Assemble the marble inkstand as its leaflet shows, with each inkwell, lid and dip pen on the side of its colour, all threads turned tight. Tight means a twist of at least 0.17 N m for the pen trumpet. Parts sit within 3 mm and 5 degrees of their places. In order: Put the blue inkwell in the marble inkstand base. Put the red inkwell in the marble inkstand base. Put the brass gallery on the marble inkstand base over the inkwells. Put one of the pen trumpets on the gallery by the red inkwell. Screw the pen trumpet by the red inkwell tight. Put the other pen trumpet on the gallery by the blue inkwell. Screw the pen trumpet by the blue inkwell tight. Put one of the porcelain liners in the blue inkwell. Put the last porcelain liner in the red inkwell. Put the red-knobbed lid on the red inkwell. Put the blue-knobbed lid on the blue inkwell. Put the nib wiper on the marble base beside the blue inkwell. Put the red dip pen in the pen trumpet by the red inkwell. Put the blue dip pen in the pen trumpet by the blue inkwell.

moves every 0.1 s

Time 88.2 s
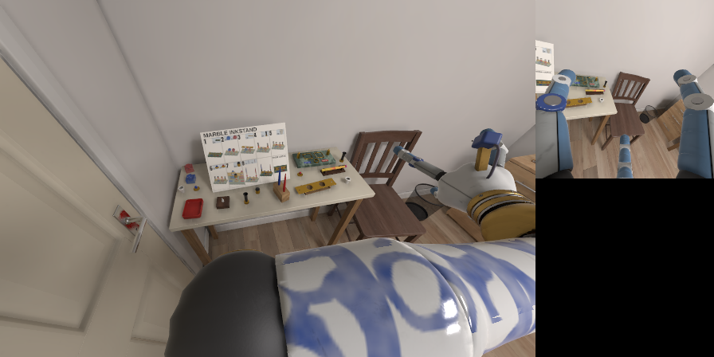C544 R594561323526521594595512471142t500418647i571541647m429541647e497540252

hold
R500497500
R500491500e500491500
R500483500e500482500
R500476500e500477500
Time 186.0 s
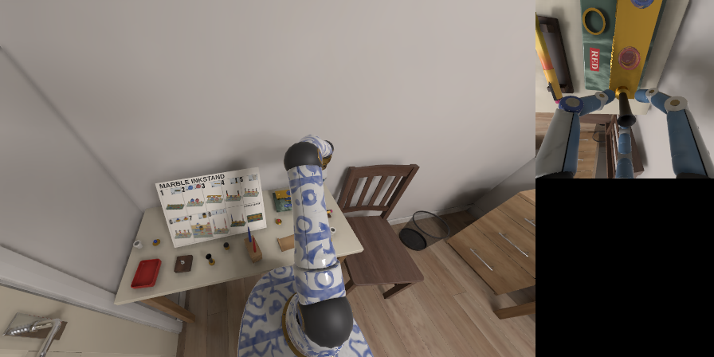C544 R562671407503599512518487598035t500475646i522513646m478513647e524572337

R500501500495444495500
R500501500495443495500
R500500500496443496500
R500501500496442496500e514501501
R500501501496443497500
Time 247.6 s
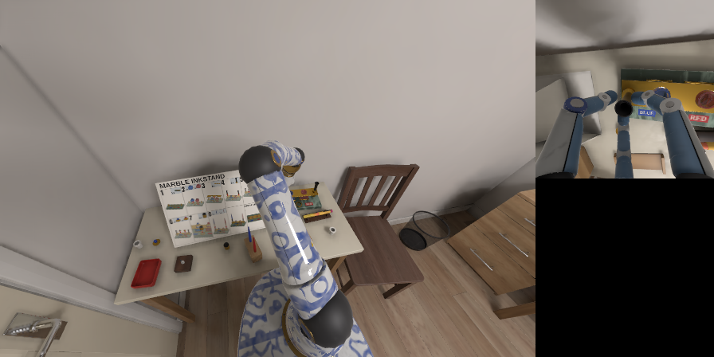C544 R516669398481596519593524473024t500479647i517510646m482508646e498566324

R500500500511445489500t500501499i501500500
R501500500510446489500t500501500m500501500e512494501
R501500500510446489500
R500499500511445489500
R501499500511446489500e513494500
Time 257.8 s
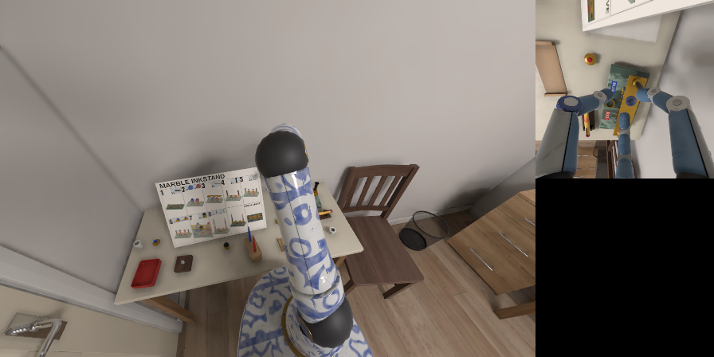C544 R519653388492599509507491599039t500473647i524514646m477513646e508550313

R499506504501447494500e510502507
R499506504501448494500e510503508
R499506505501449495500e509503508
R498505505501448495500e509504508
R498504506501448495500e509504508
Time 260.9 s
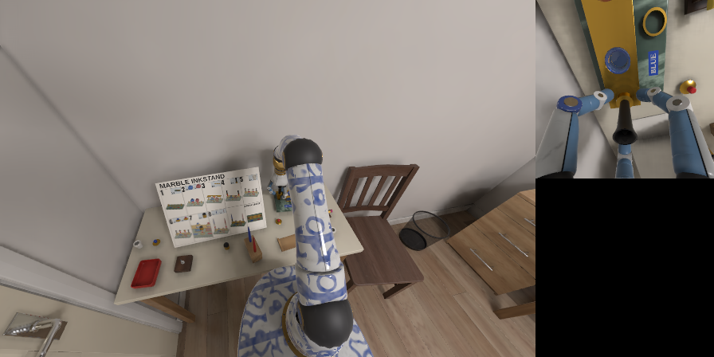C544 R516677399499600499447498415038t500473646i524514646m477513646e523567334

Rt500505500i497498500m504498500
Ri496498500
Rt500505500m504498500
Rt500504500i496498500m504498500
Rt500504500m504498500
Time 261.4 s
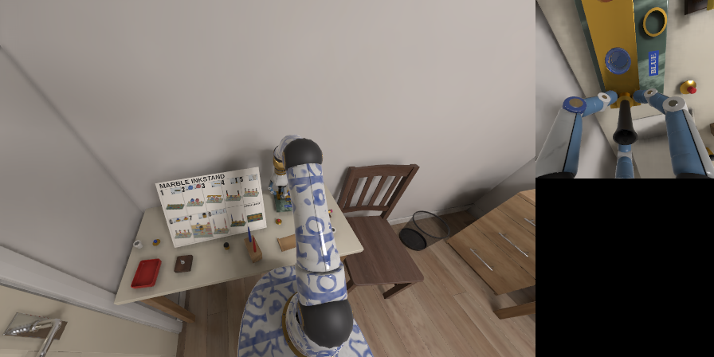C544 R516677399499600499447498415028t500479646i520511646m481511646e523567334

Rt500504500i497498500m504498500
Rt500504500i496498500m504498500
Rt500499500m504498500
Rt500499500i501500500m504498500
Rt500507497i492496496m508495496
Rt500515493i484491491m516491490
R500502499500502500500t500521490i476487486m523487484
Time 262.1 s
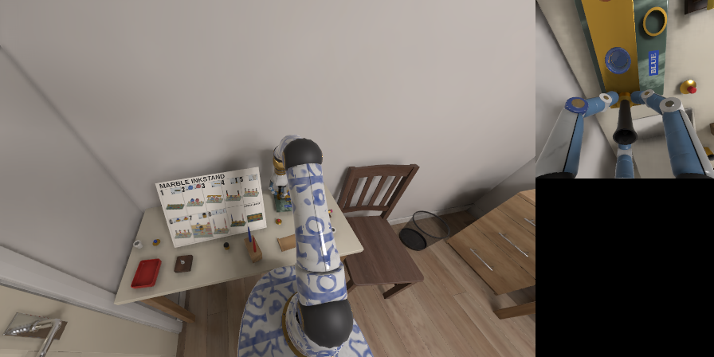C544 R516677399499600499447498415020t500482646i516509646m486508647e523567333

R500501499500512500500
R500500499500522500500
R500500499499528500500
R501500499499527500500i476490486m520484484
R501500498499518499500m519481484
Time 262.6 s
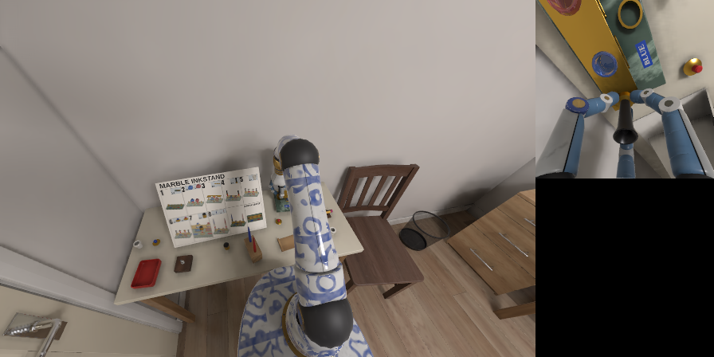C544 R516677399498600499421498439018t500482646i517507646m489510646e520567333

R500500498m517483486
R500500498500502500500
hold
hold
R500500498499508500500m517482486
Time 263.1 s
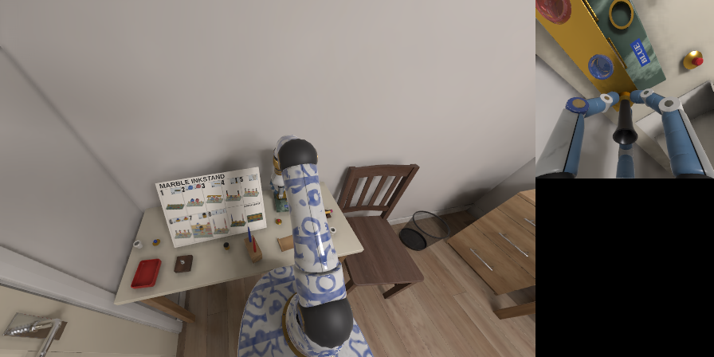C544 R516677399499600499417499444018t500482646i517507646m489509646e520567333

R500500498499515500500i475491485
R500500498500512500500
Rm516481486
hold
hold
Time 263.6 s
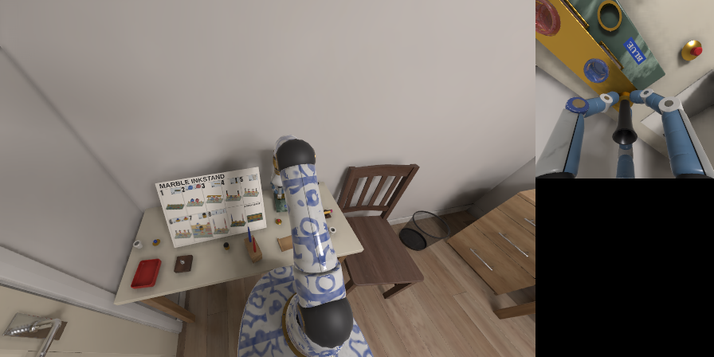C544 R516677399499600499411499455018t500482646i517507646m489509646e518567333

R500500498499509500500t501519490i475492486m516480486
R500500498499515500500
R500500498499512501500
Rt501519490i475494486m515479486
R499500499500502500500
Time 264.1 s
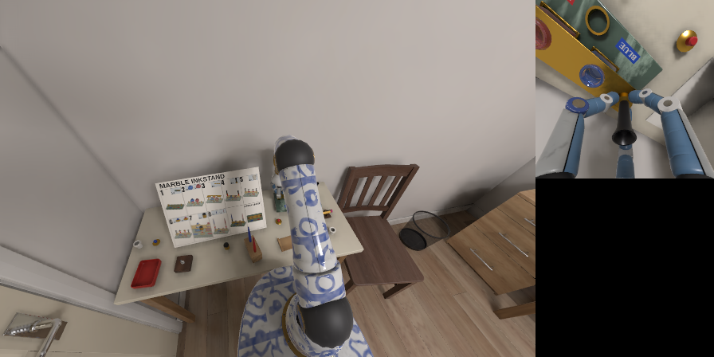C544 R516677399499600499405498468018t500482646i516506645m488509646e518568333

Rt501519490i475496487m516478485
hold
hold
R500500500500504500500
R500500500500507500500t501519490i475497487m516477485e495502500
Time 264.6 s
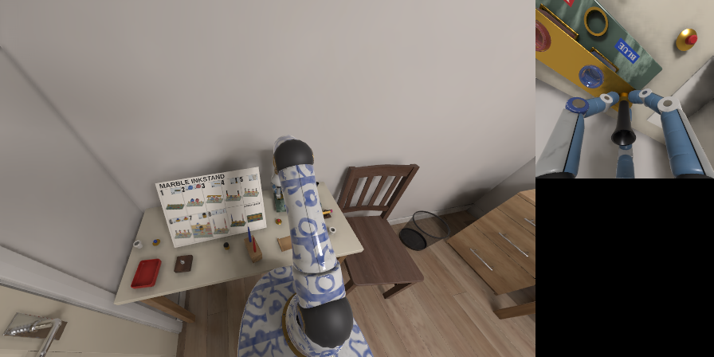C544 R516677399499600499404499472018t500482646i516506645m487509646e517567333

R499500500500506500500
Rt501519490i475498487m515476484
hold
hold
R499500500499508501500
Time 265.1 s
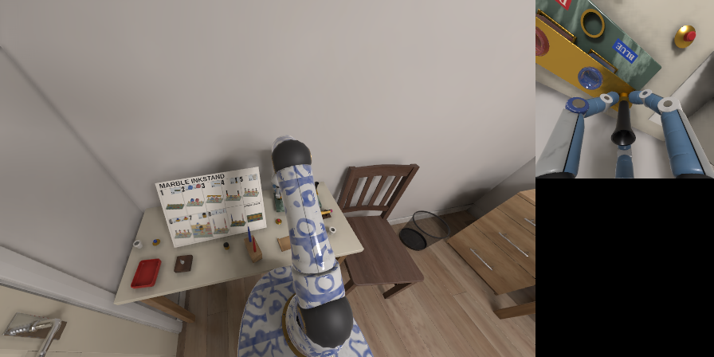C544 R516677399499600499403499476018t500482646i515506645m486507646e516568333

R499500500499514501500
R499501500500510500500
R499501500500504500500
Rt501519490i474499487
hold
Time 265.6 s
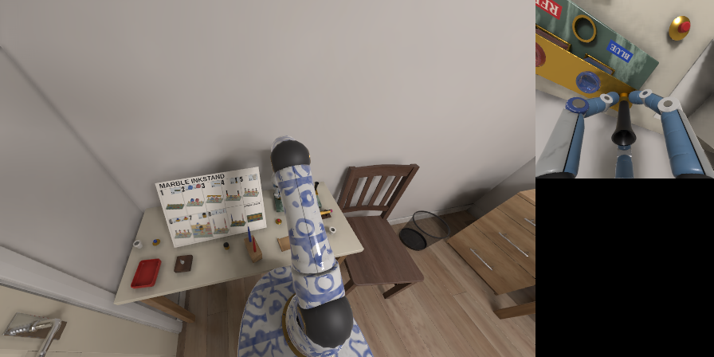C544 R516677399499600499401499487018t500482646i515506645m486507646e515568333

R499500500500502500500
R499500500500508500500
R499500500500513500500
R499500500500510500500
hold
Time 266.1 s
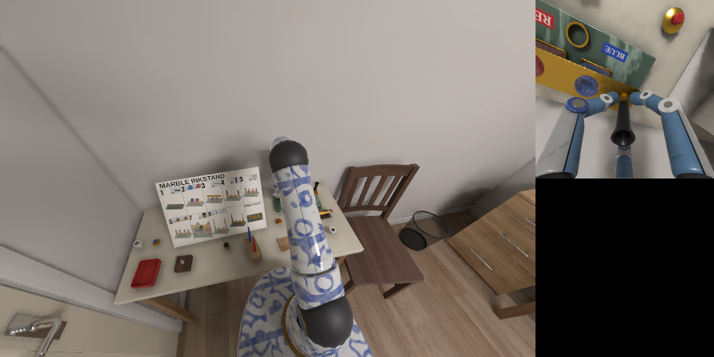C544 R516677399499600499400499499018t500482646i514508645m486507646e514568332

hold
Rt501520490i487490491m516478485
R500501499500502501500t501520490i489488492
R500501499500508501500
R500501499499513500500
